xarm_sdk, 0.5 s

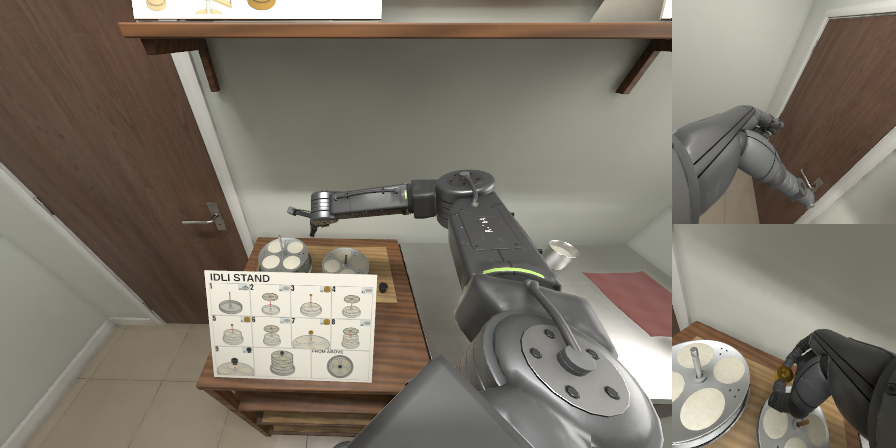R 607 -303 1118, 18 20 -96, 73 -69 0, 8, tips 14 24 90, 15 52 91, 6 38 53, -9 35 47, -18 35 42. L 497 148 1523, 73 -56 -39, -62 -78 -3, 81, tips 13 10 103, 18 -89 104, 3 -89 105, -11 -90 102, -24 -88 86. Base. Head -35 40. Camera 123 -50 1606, 62 -44 -65, -58 -82 0
right.set_servo_cartesian([607.4, -302.8, 1118.4, -179.8, -15.7, 46.7])
right.set_gripper_position(82)
right.move_thumb(14.4, 24.4, 90.4)
right.move_index(14.9, 51.8, 91.5)
right.move_middle(5.5, 37.7, 53.0)
right.move_ring(-8.8, 35.5, 47.0)
right.move_little(-18.3, 35.2, 42.4)
left.set_servo_cartesian([497.2, 147.7, 1523.1, -175.1, -66.7, -43.1])
left.set_gripper_position(850)
left.move_thumb(12.6, 10.3, 103.3)
left.move_index(17.8, -89.0, 104.3)
left.move_middle(3.3, -89.5, 105.3)
left.move_ring(-10.6, -90.1, 102.1)
left.move_little(-23.7, -87.9, 85.7)
base.move(0.0, 0.0, 0.0)
head.move(-35.3, 40.2)

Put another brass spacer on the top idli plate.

right.set_servo_cartesian([677.9, -211.4, 1124.9, -180.2, -16.0, 53.6])
right.set_gripper_position(0)
right.move_thumb(15.3, 30.6, 87.3)
right.move_index(15.9, 45.0, 88.3)
right.move_middle(5.5, 37.7, 52.9)
right.move_ring(-9.0, 35.7, 46.9)
right.move_little(-17.9, 35.2, 42.2)
left.set_servo_cartesian([497.5, 148.6, 1523.0, -175.1, -66.6, -43.2])
